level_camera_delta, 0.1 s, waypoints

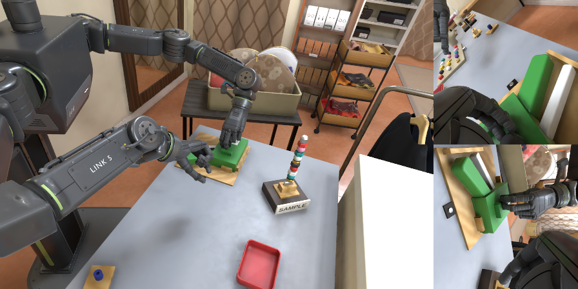R 7 457 453, 61 76 -24, 36 0 93, 12, tips 13 22 104, 13 56 105, 5 37 63, -8 34 55, -18 32 50. L 77 527 674, 0 100 -1, 39 1 92, 30, tips 13 -18 105, 20 -61 106, 5 -60 105, -8 -34 55, -18 -33 49. Base. Camera 585, 5 63 78, 100 -8 0

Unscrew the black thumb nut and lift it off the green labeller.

R499500500500500500499t500500500i500501500m500500500r500500500l500500500 L499501500501502500501t500500500i500499500m500499500r500500500l501500500 B500500500
